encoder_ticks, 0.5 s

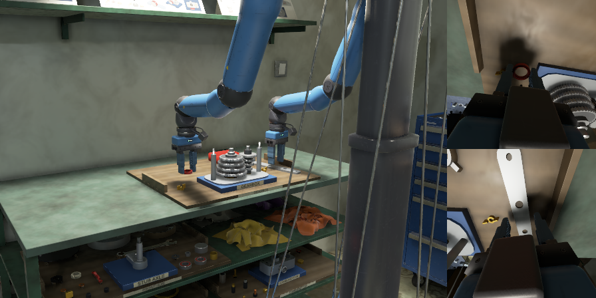R joints 2 18 61 0 -78 -15, 529 -227 49, 0 1 -100, 22 -97 0, 52. L joints -3 18 64 0 -83 3, 535 188 70, -1 0 -100, 0 -100 0, 37. Torso joints 843. Base. Camera -764 935 483, 80 -56 -22, -57 -82 1
2067,2248,2741,2052,1157,1881,52,2010,2255,2776,2051,1106,2084,37,843,0,0,2048

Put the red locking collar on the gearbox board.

2067,2248,2740,2052,1157,1881,52,2014,2276,2681,2049,1186,2080,0,843,0,0,2048
